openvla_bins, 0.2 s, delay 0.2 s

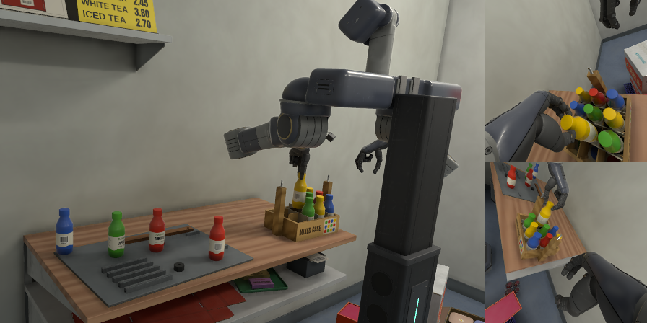R 532 36 1738, -8 98 19, -98 -11 16, 38, tips 15 21 124, 24 73 125, 7 73 125, -9 40 66, -21 39 60. L 231 54 1610, -8 98 18, -10 18 -98, 23, tips 15 -28 124, 24 -66 125, 6 -65 125, -10 -43 56, -22 -42 51. Base. Camera 564, 8 -98 -19

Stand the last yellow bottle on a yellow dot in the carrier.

128 128 128 128 128 128 101 128 128 128 128 128 128 128 128 128 128 128 128 128 128 128 127 138 130 128 128 127 21 128 128 128 128 128 128 128 128 128 128 128 128 128 128 128 128 128 128
